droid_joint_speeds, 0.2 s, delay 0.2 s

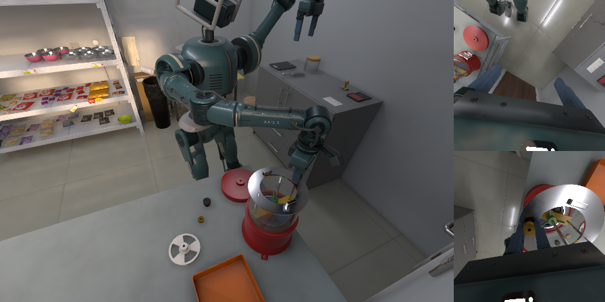R joints 95 18 -90 48 92 -94 -157, 621 -178 283, 1 0 -100, 11 -99 0, 22. L joints -8 134 48 98 -38 109 -140, 317 269 568, 0 0 -100, 0 100 0, 110. Torso joints 465. Base. Camera 763 -653 775, -52 54 -66, 72 70 1

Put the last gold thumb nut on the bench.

[0.11, -0.03, 0.05, -0.06, 0.01, -0.13, -0.02, 1.00, 0.01, -0.01, 0.00, 0.01, 0.00, 0.00, 0.00, 0.00, 0.000, 0.000, 0.000, 0.00]
